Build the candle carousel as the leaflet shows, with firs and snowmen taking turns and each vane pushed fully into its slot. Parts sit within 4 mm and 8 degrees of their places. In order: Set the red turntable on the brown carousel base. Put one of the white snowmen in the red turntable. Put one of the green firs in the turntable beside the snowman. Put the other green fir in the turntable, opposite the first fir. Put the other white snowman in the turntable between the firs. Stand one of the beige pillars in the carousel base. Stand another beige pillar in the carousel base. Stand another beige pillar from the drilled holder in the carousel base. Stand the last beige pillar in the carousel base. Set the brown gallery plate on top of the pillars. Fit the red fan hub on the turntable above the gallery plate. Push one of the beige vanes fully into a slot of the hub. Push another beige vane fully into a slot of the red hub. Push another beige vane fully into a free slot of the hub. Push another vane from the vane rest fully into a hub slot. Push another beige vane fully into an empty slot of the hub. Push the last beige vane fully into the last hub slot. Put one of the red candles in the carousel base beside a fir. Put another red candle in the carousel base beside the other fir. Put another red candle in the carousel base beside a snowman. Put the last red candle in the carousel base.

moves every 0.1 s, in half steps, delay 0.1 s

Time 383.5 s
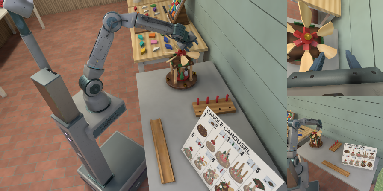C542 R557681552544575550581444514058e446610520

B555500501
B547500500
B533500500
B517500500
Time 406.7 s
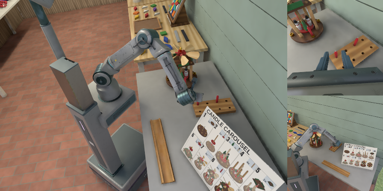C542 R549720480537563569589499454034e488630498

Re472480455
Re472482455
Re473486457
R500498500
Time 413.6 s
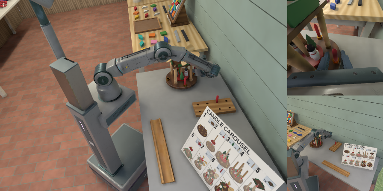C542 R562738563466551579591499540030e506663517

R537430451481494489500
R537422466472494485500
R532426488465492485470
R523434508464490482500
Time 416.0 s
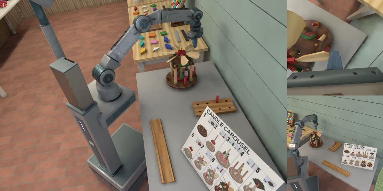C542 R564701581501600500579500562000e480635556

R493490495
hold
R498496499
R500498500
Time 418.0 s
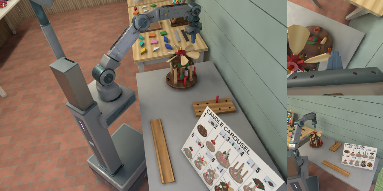C542 R560694586501600499586500550000e478633556

R405516541500538500500
R402532538500538500500
R407538533500536500500
R426534524499528502500
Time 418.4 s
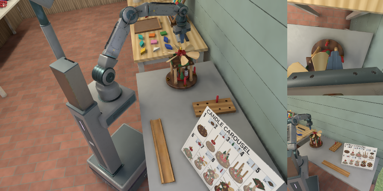C542 R541698594501600500597499526000e462623563

R448524514499518502500
R475514507
R490504502500502500500
R500500500
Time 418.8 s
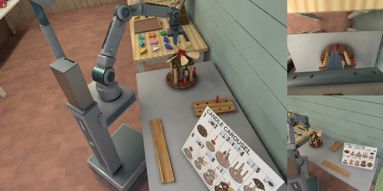C542 R532702597501600500599499515000e454619565

hold
R501500498
R502500490
R504500480
R504498480
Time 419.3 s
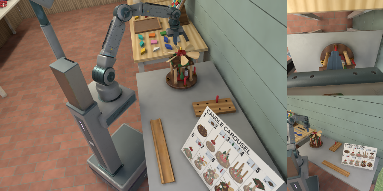C542 R532702597501600500599499514000e454619564

R504494486
R503490493
R501488492
hold
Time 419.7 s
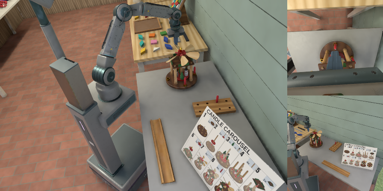C542 R533701594501600500599499514000e454618563

hold
R501500498
R502500501
R501498503
R500500504
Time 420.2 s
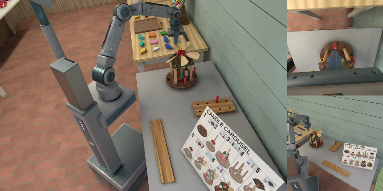C542 R533700593501600500599499515000e454617562

R498500505
R498500505
R498500510
R498500514
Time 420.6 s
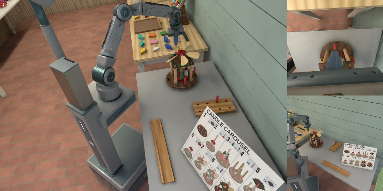C542 R533700594501600500599499514000e454618563

hold
hold
hold
R489498500500508500500
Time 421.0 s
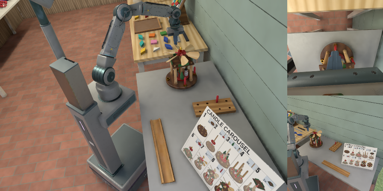C542 R533700596501600500599499515000e454618564

R475496498500518500500
R448498488500528500500e453472497
R427500477500534500500e438460488
R416504458500538500500e431452474
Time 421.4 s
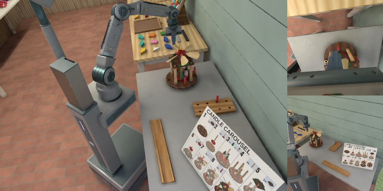C542 R528700595501600500600499503000e449615563

R418506442500538500500e434452460
R426508430500538500500
R435508430499536502500
R450506441499528502500
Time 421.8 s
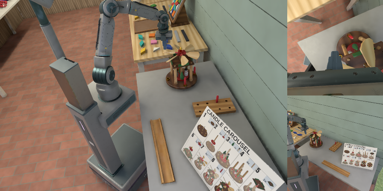C542 R511701585501600501597499476000e435605556

R466504459499520502500
R483502479
R494502493500504500500
hold
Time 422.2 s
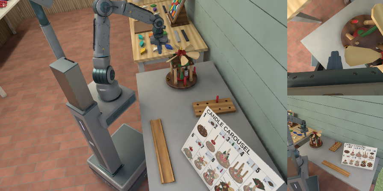C542 R503702575501600501592500462000e430601548

hold
R509500495
R519498491
R519496491
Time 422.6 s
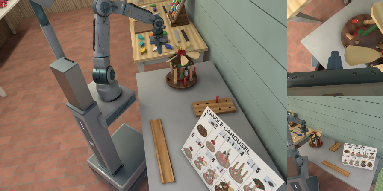C542 R504702575501600501592500461000e431601548

R513492495
R508490497
R508488497
hold
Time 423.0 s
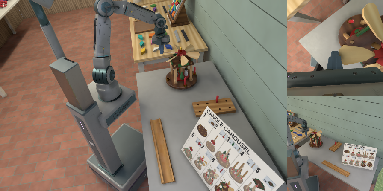C542 R507701573501600501592500461000e432601549

hold
R500500500
R497500501
hold
R495500502
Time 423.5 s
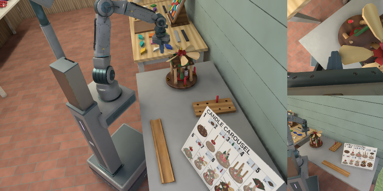C542 R507700573501600501592500461000e432601548

R495500502
R495500502
R492500503
R487500505
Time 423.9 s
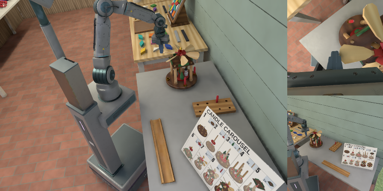C542 R506700574501600501592500461000e431601548

hold
hold
hold
R502482496503508499500
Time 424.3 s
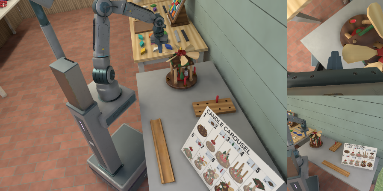C542 R504700574501600501592500461000e430600547

R505464489505518498500
R515452472509528495500
R525456454511534494500e485484459
R532464438512538492500
